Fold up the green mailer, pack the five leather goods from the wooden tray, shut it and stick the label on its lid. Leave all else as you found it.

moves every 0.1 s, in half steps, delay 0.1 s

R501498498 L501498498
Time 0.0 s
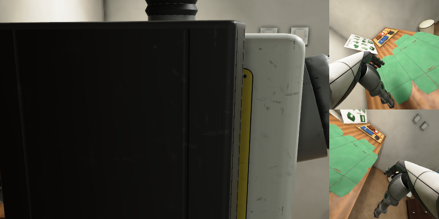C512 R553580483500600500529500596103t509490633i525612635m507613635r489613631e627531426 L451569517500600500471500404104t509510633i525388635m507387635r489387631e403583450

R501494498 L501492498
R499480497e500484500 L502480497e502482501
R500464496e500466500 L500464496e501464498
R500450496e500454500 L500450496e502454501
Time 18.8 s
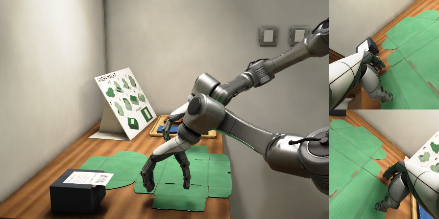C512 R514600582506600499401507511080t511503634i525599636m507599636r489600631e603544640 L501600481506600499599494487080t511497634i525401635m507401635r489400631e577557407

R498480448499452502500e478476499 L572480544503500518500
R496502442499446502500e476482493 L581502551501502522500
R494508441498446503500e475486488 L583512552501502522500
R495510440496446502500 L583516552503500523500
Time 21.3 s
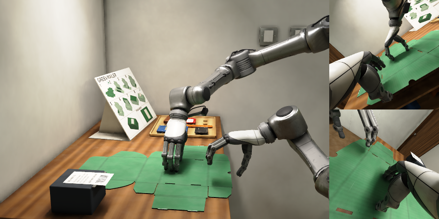C512 R510609539499600500471499404079t511502634i525599635m507597635r489600631e577534619 L545600510463593505592538487080t511497634i525401635m507401635r489400631e600582420

Ri500501500
hold
Rm498506501 L499510502501500503500
L495532504500500507500
Rm498506502 L493542505501502510500
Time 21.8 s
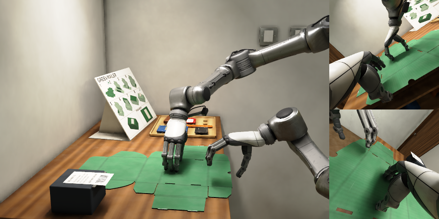C512 R510609539499600500471500404080t511503634i525600635m507598635r489600631e577534619 L544602511461592505591539488080t511497634i525401635m507401635r489400631e600582419

Rt500501500m499507502 L491536504
L486522501
L480510502
L480496502501500503500e483492502
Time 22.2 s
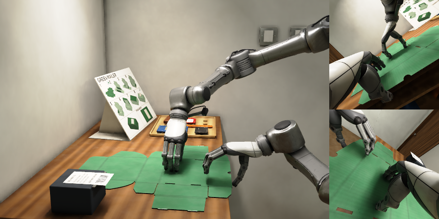C512 R510609539499600499471499404080t511503634i525600635m506598635r489600631e578534620 L542609511458591506590542487080t511497634i525401635m507401635r489400631e602583419

L488484500501500505500
Rm499507502 L494476499501500510500
L496474500502500513500
Rm499507501 L490470501501500510500t501495501
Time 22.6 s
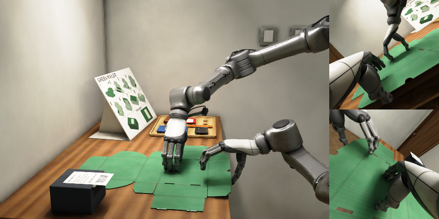C512 R509609539498600499470499404080t511503634i525600635m506599635r489600631e578534620 L539605512453588506587547487083t510501633i525401635m507401635r489400631e600582419

L483464502
Rm500506501 L476458505t501493501e473488507
Rm501504501 L471456506t502490501e466486511
Rm501503501 L461460508t502488501e462486513
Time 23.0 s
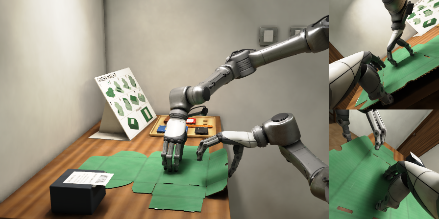C512 R509609539498600499470499405081t511503634i525600635m505602635r489600631e578534620 L536598512451587507586550487086t510504633i525401635m507401635r489400631e598581419

L450466511500500496500t502487501e461484516
Rm502502501 L444476509500500493500t502488501e460480518
Rt500499500 L442486508498498492500t502489501e461480516
Rm502501501 L444496509500500493500e465482517
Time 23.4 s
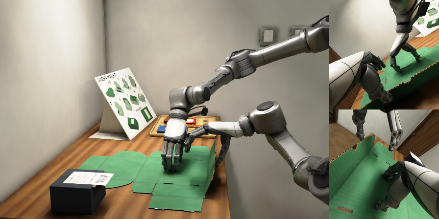C512 R509609539498600499470499405081t511503634i525600635m505602635r489600631e578534620 L526592514454589506588546487081t511498633i525401635m507401635r489400631e590577422

Rm502500501 L445506508500500496500t501491501e471484514
L448514507499500497500
Rm502499501 L452520507
Rt500499500 L460524505t501494500
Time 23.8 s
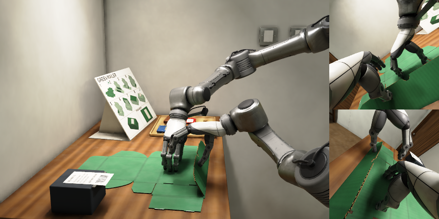C512 R509609539498600499470499405081t511503634i525600635m506602635r489600631e578534620 L515594515458591505590542487078t511496634i525401635m507401635r489400631e583574425

L471524502
Rt500499499m502498500 L478524501
L482528499
Rm502497501 L484528500
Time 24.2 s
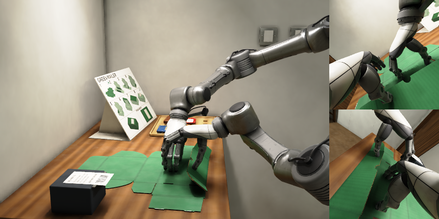C512 R509609539498600499470499405082t511503633i525600635m506602635r489600631e578534619 L511597516460591506590540487082t510500633i525401635m507401635r489400631e582573427

Rm502496501 L485528498t502489501
hold
Rt500500501 Lt502488501
Rm502495502 Lt502487501
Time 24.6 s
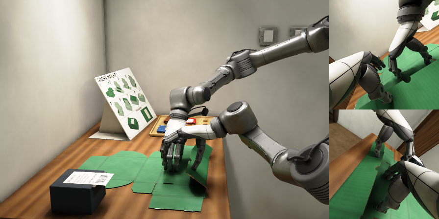C512 R509609539498600499470499405082t511502633i525600635m507601635r489600631e578534619 L510597516462592505591539486083t510500633i525401635m507401635r489400631e581573427

hold
Rt500501500 L498514496502498508500t502486501
L510498494500498507500e508502491
Rm501495501 L527484493501498503500t502486501e506500490
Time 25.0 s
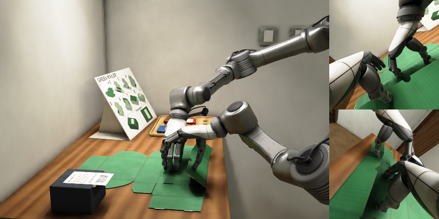C512 R509609539498600499470498405082t511502634i525600635m507600636r489600631e578534619 L511597516462592505591538487080t511498634i525401635m507401635r489400631e581573427

L543476493500500496500
Rt500502501 L556482491498500487500t501494501
Rm500495501 L561498491497500482500t500499500
Rt500503501 L550508494496500484500t500503500
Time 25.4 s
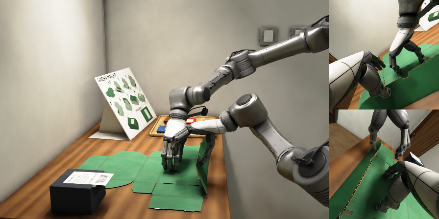C512 R509609539498600499470498405082t511502634i525600635m508600636r489600631e578534620 L520594514469595505594532487069t512486635i525401635m507401635r489400631e583573425

Rm500495501 L527506497t499505500
Rm499495500 L509500501499500497500t499506500
Lt499506499
Lt499505499
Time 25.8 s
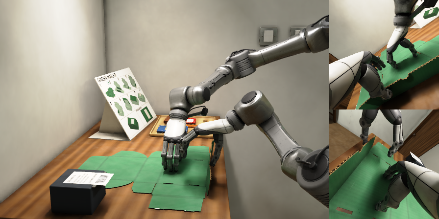C512 R509609539498600499470499404081t511502634i525600635m507600635r489600631e578534620 L526595514474597504596526486075t511493635i525401635m507401635r489400631e585575426

Rt501503500
Rm499494501
Rt501504500 Lt500501500
hold
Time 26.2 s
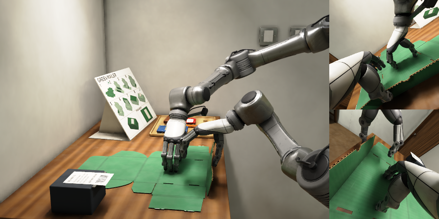C512 R509609539498600499471499404082t511502634i525600635m507600635r489600631e577534619 L526595514474597504596526486079t511497634i525401635m507401635r489400631e585575426

L505488496e491492495
R506518506 L516456488499500497500
L529440473499500495500
Rt501505501 L542460451497502489500
